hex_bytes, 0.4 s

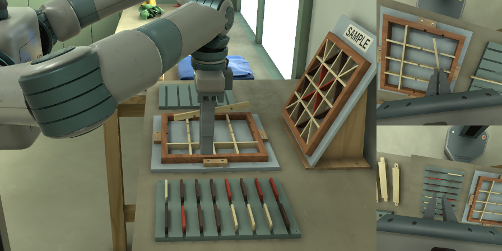R 38 446 840, 0 100 0, -4 0 100, 18. L 57 544 1248, 0 100 0, -42 0 91, 5. Camera 602, 0 43 90, 100 0 0

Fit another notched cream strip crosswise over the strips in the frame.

800800800800800800DC093E5DC83681A801B12FFB
